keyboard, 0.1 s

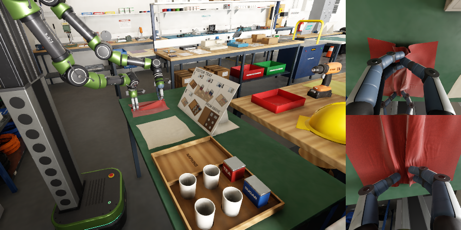R -292 564 1180, 1 100 -2, 32 -2 -95, 20, tips 0 -14 139, 12 19 143, -12 27 144. L -110 526 1236, 0 100 1, 32 1 -95, 0, tips 0 1 140, 12 -6 145, -12 -2 144. Base. Camera 579, -2 47 88, 100 4 0

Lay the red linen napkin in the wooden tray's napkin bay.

R> x20 thumb 0 2 0 index 0 -3 0 middle 0 -2 -1
